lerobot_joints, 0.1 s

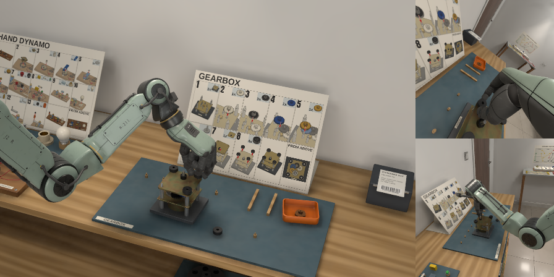R joints 29 25 90 -35 -97 58, 552 -386 982, 0 -2 -100, -12 -99 2, 9, tips 19 37 148, 21 76 150, 8 54 76, -13 52 68. Torso joints 735. Camera -777 -712 1944, 83 19 -53, 25 -97 4
{"j1.pos": 28.9, "j2.pos": 25.4, "j3.pos": 89.8, "j4.pos": -35.0, "j5.pos": -97.2, "j6.pos": 58.0, "grip.pos": 8, "thumb_x.pos": 18.6, "thumb_y.pos": 36.8, "thumb_z.pos": 148.2, "index_x.pos": 20.7, "index_y.pos": 76.1, "index_z.pos": 150.1, "middle_x.pos": 7.9, "middle_y.pos": 54.1, "middle_z.pos": 75.8, "ring_x.pos": -13.4, "ring_y.pos": 51.7, "ring_z.pos": 67.8, "t1.pos": 734.9}

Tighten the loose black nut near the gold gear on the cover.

{"j1.pos": 27.0, "j2.pos": 31.0, "j3.pos": 80.3, "j4.pos": -40.1, "j5.pos": -105.6, "j6.pos": 75.3, "grip.pos": 0, "thumb_x.pos": 20.6, "thumb_y.pos": 42.8, "thumb_z.pos": 146.2, "index_x.pos": 21.6, "index_y.pos": 69.1, "index_z.pos": 148.1, "middle_x.pos": 7.8, "middle_y.pos": 54.2, "middle_z.pos": 75.7, "ring_x.pos": -13.3, "ring_y.pos": 51.8, "ring_z.pos": 67.8, "t1.pos": 734.9}
